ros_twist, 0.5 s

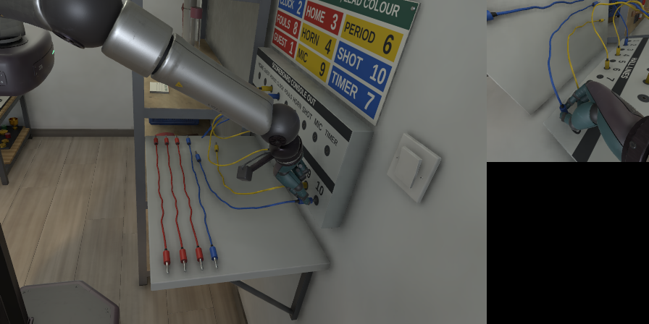R 704 -239 152, 63 -30 -72, -3 92 -40, 1, tips 17 37 124, 16 60 125, 7 45 62, -10 43 55, -22 42 51. Base. Camera 350 -807 607, 28 81 -51, 96 -25 13

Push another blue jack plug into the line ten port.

twist: {linear: {x: -0.008, y: 0.002, z: -0.003}, angular: {x: 0.00, y: 0.00, z: 0.00}}
gripper: {position: 0.000}
thumb: {thumb_x: -0.004, thumb_y: -0.064, thumb_z: 0.030}
index: {index_x: -0.013, index_y: 0.063, index_z: 0.030}
middle: {middle_x: 0.000, middle_y: 0.000, middle_z: 0.000}
ring: {ring_x: 0.000, ring_y: 0.000, ring_z: 0.000}
little: {little_x: 0.000, little_y: 0.000, little_z: 0.000}
cmd_vel: {linear: {x: 0.000, y: 0.000}, angular: {z: 0.000}}
